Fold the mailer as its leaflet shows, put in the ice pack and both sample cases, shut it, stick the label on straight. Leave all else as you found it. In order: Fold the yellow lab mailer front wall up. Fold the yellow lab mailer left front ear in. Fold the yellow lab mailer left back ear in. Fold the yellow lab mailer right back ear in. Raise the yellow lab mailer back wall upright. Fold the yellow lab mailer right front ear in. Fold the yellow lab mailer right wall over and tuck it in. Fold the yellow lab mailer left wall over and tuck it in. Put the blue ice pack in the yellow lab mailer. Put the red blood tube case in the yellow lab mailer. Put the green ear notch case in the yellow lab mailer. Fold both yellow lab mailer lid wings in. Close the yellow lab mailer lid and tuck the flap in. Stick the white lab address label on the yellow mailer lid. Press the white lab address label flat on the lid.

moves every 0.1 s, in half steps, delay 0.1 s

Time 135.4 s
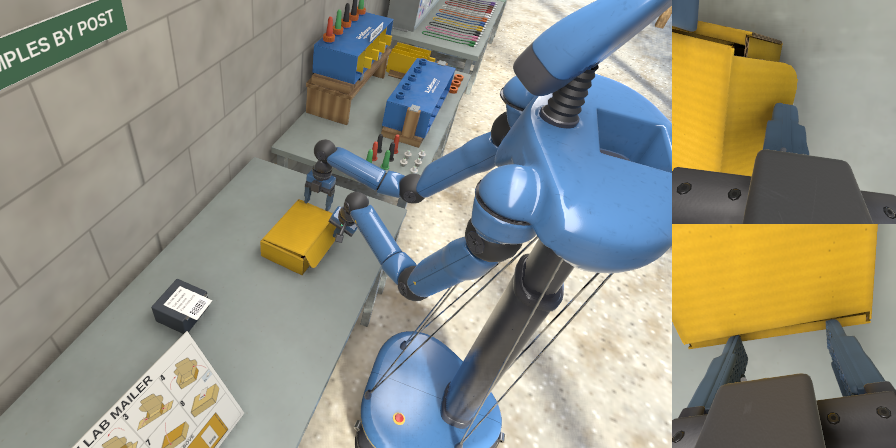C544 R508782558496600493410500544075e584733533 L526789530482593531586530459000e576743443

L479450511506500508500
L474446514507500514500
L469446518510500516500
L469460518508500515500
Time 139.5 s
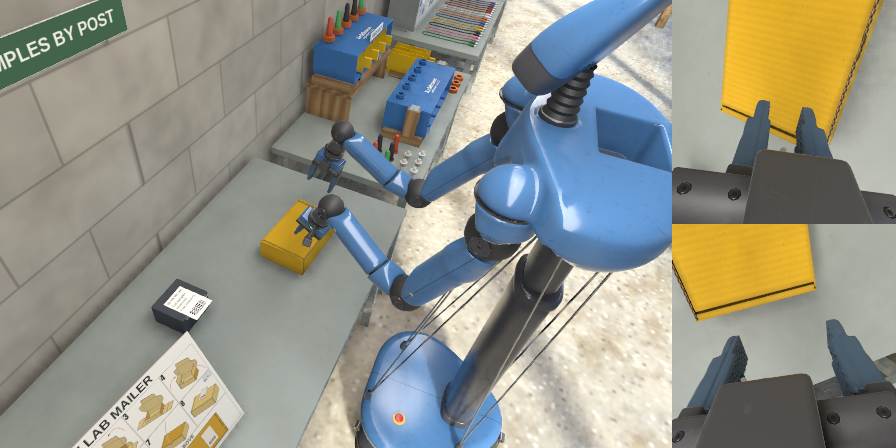C544 R508759562474596501415476547075e589737532 L493769504464587535579548462027e570744435

R500496500500500503500 L424500401504492522500
L424500401504492522500
R500500500 L424498401506494524500
L426498400506494524500
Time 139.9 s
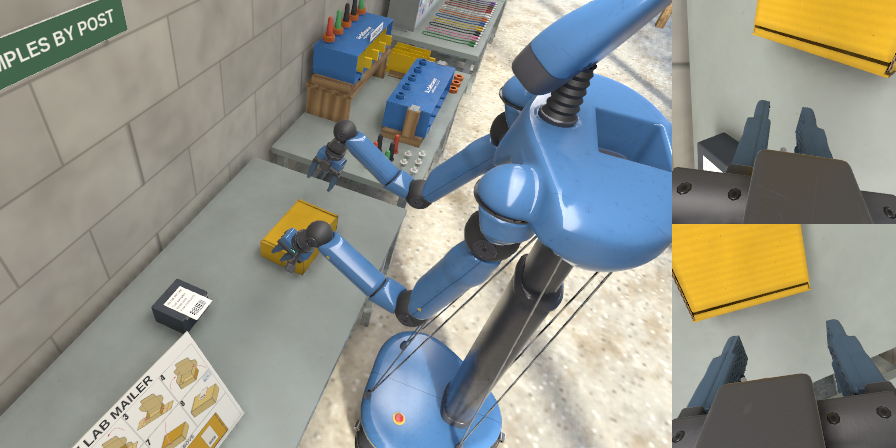C544 R508758562471596502416474547075e590737531 L477769483449578536572562468027e573747425

L426498400504492522500
L424498401504492522500
L424498401504494522500
L426498400504494522500
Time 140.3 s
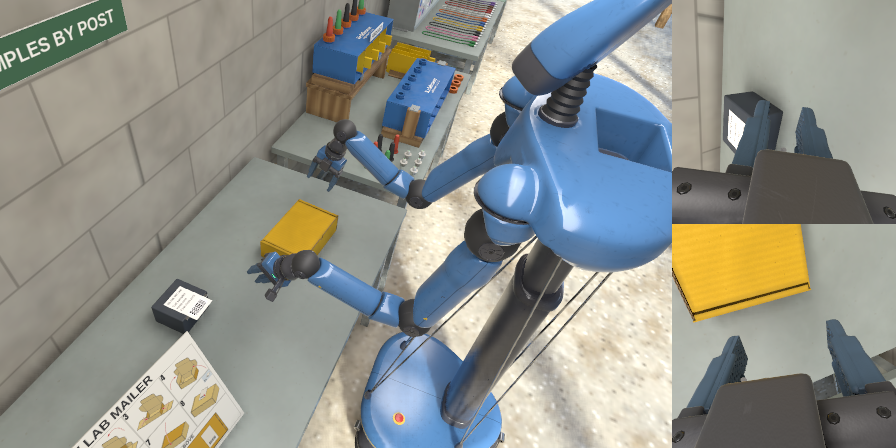C544 R508758562471596502416474547075e590737531 L460769460434567536561575474027e574748418

L427498401504492522500
L433498412504492520500
L443498426504494517500
L460498446502496513500
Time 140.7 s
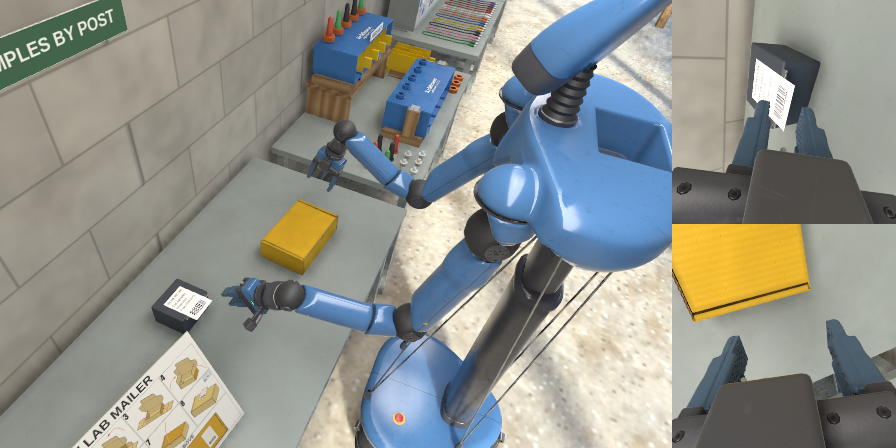C544 R508758562471596502416474547075e590737531 L445769440423554534550584479027e570747414

L477498466501498508500
L491498486
hold
hold
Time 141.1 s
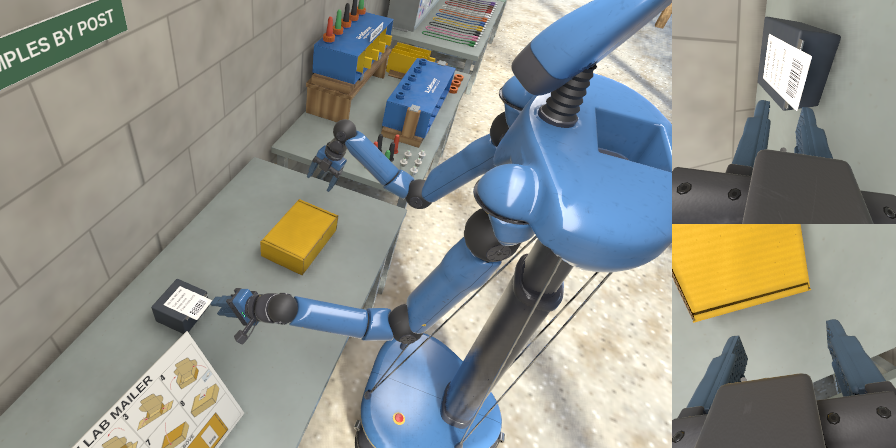C544 R508758562471596502416474547075e590737531 L441768433420550534546586480027e567746412

hold
L500500500
hold
L497504500
L493510505
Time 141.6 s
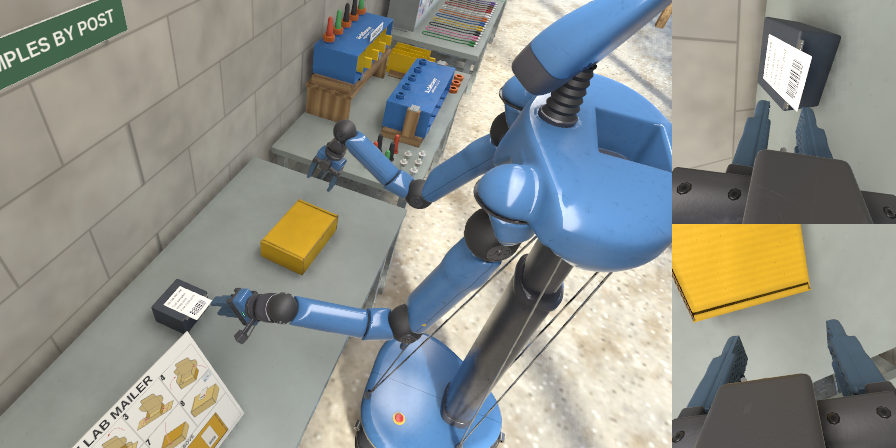C544 R508758562471596502416474547075e590737531 L441768433420550533546586480027e567746412

L484522510502500501500
L474536514
L466546518
L460546521
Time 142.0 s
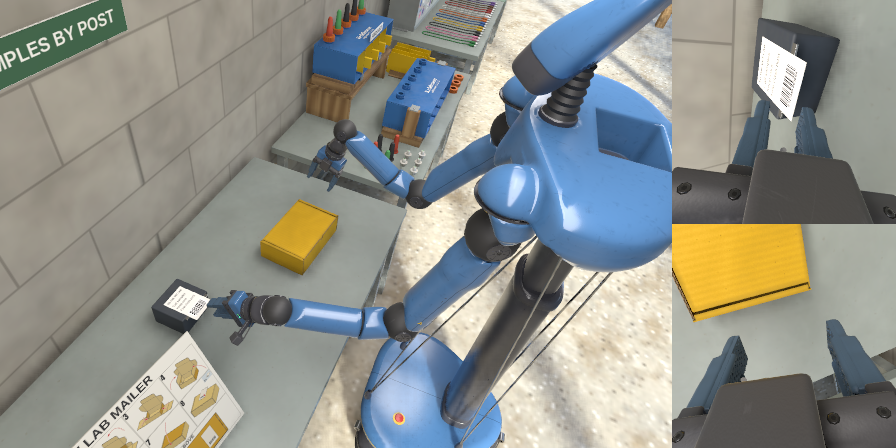C544 R508758562471596502416474547075e590737531 L436775436420550534546587481027e564745413

L462538519500502500500
L468526515
L477518511500500500473
L485510508
